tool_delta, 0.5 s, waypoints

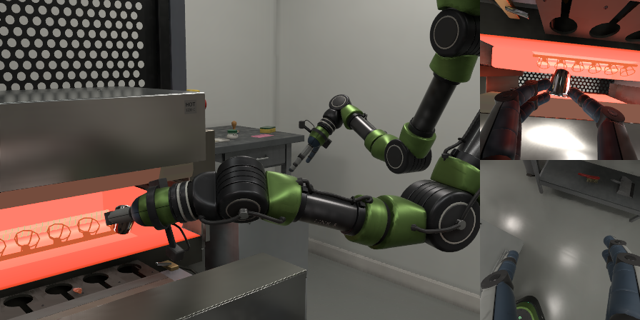R 208 350 1774, -49 82 30, 43 -8 90, 126, tips 0 -75 146, 12 74 147, -12 74 147. L -190 255 840, -62 32 72, -75 0 -66, 27, tips 0 22 146, 12 -22 146, -12 -22 146. Camera 356, 0 19 98, 100 0 0

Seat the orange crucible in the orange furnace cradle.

R500500500 L488501587501492500485t500495499i500506498m500503499
